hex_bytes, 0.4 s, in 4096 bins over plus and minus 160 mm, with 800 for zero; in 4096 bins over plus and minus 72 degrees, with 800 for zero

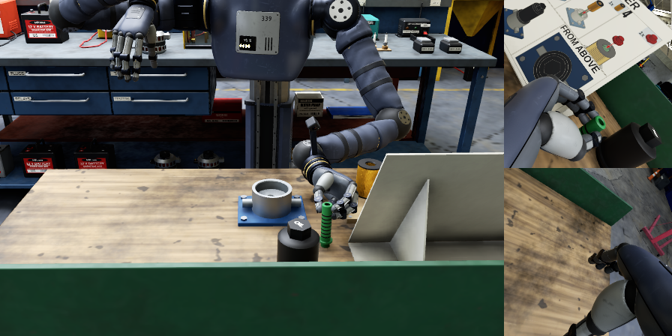R -242 261 1056, 0 100 0, -21 0 -98, 96, tips 15 -12 123, 21 106 124, 4 106 125, -13 107 122, -28 104 102. L 153 469 794, -39 15 -91, -92 0 39, 14, tips 15 -31 124, 24 -59 126, 7 -60 125, -10 -43 55, -22 -42 50. Camera 551, 0 43 90, 100 -1 0

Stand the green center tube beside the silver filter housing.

80080080080080080000080080080080080080080080080080080080080080080080C7FF7FE800800800C6F7EC90E84A8197568297FF760831800800800800800800
